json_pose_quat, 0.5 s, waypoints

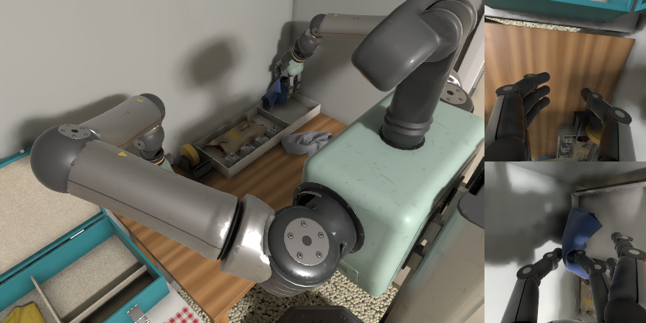R 722 -503 144, 52 -1 -85, -85 -1 -52, 0, tips 0 -11 146, 23 78 145, 0 7 148, -23 77 145. L 560 193 135, 8 1 -100, 100 2 8, 49, tips 0 34 145, 23 -33 147, 0 -32 147, -23 -33 147. Base. Camera -80 470 886, 53 -49 -69, -70 -71 -3
{"right": {"position": [0.722, -0.503, 0.144], "rotation": [0.190, -0.682, 0.678, -0.195], "gripper": 0.000, "thumb": [0.000, -0.011, 0.146], "index": [0.023, 0.078, 0.145], "middle": [0.000, 0.007, 0.148], "ring": [-0.023, 0.077, 0.145]}, "left": {"position": [0.560, 0.193, 0.135], "rotation": [0.026, 0.699, 0.714, 0.029], "gripper": 0.049, "thumb": [0.000, 0.034, 0.145], "index": [0.023, -0.033, 0.147], "middle": [0.000, -0.032, 0.147], "ring": [-0.023, -0.033, 0.147]}, "base": [0.000, 0.000, 0.000]}

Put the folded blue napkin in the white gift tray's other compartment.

{"right": {"position": [0.705, -0.503, 0.118], "rotation": [0.155, -0.693, 0.685, -0.161], "thumb": [0.000, 0.000, 0.141], "middle": [0.000, -0.011, 0.141]}, "left": {"thumb": [0.000, 0.035, 0.145], "middle": [0.000, -0.033, 0.147]}}
